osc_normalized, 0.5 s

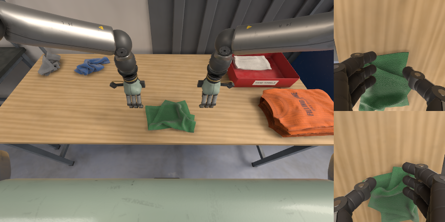R 540 -191 945, 0 0 -100, -100 1 0, 42, tips 0 -31 145, 23 29 147, 0 29 146, -23 29 147. L 540 147 943, 0 -1 -100, 100 -1 0, 42, tips 0 31 145, 23 -29 147, 0 -29 146, -23 -29 147. Base. Head 0 57. Camera 126 0 1493, 54 0 -84, 0 -100 0

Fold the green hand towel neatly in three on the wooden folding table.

[0.220, -0.126, 0.094, 0.003, 0.005, -0.001, 0.33, 0.000, 0.000, 0.000, 0.000, 0.000, 0.000, 0.000, 0.000, 0.000, 0.000, 0.000, 0.000, 0.228, 0.188, 0.095, 0.005, 0.003, 0.000, 0.33, 0.000, 0.000, 0.000, 0.000, 0.000, 0.000, 0.000, 0.000, 0.000, 0.000, 0.000, 0.000, 0.000, 0.000, 0.000, 0.000, 0.000]
